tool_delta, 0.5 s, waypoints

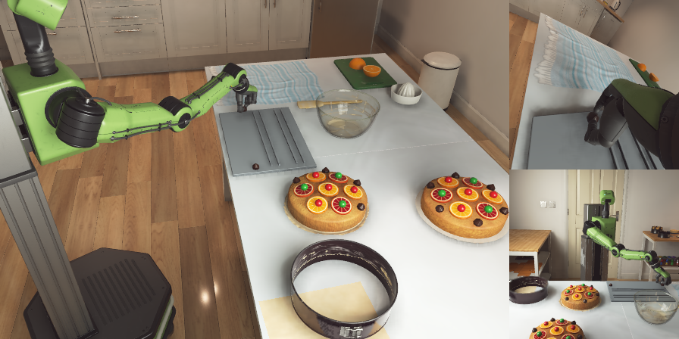R -38 881 1545, 0 100 0, 45 0 89, 10, tips 17 28 107, 18 60 108, 6 44 66, -10 41 59. Base. Camera 907, 0 61 80, 100 0 0

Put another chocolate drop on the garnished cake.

R459463426506510521497t500501499i500497499m500500500r500500500 B500500500
